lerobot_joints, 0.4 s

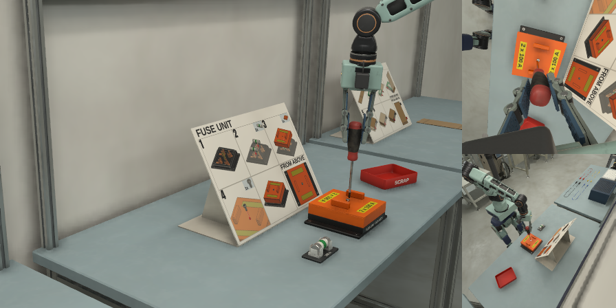R joints 65 30 70 115 -36 58 -95, 450 -69 239, 4 -3 -100, 88 47 2, 32. Torso joints 443. Base. Camera -148 1289 610, 56 -78 -29, -81 -59 2
{"j1.pos": 64.7, "j2.pos": 29.8, "j3.pos": 70.0, "j4.pos": 114.7, "j5.pos": -35.9, "j6.pos": 57.6, "j7.pos": -95.4, "grip.pos": 23, "t1.pos": 443.0, "forward.pos": 0.0, "left.pos": 0.0, "turn_left.pos": 0.0}

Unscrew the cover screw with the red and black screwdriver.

{"j1.pos": 54.4, "j2.pos": 23.5, "j3.pos": 56.3, "j4.pos": 113.1, "j5.pos": -26.8, "j6.pos": 56.2, "j7.pos": -49.4, "grip.pos": 0, "t1.pos": 443.1, "forward.pos": 0.1, "left.pos": 0.0, "turn_left.pos": 0.0}
